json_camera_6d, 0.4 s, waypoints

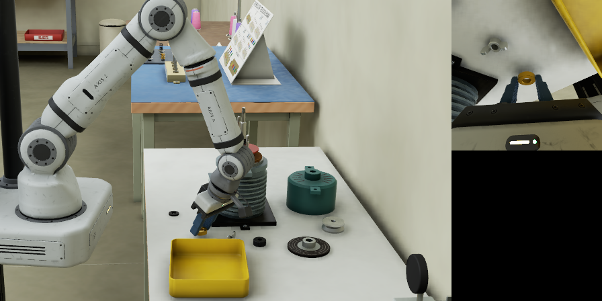R -61 190 1861, -38 73 57, -64 24 -73, 33. Base. Camera 1531, 3 -95 -32
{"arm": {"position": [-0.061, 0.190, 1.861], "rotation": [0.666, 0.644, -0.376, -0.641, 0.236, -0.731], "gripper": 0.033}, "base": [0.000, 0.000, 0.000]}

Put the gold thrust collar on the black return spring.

{"arm": {"position": [-0.053, 0.031, 1.814], "rotation": [0.716, 0.622, -0.317, -0.567, 0.253, -0.784], "gripper": 0.022}, "base": [0.000, 0.000, 0.000]}
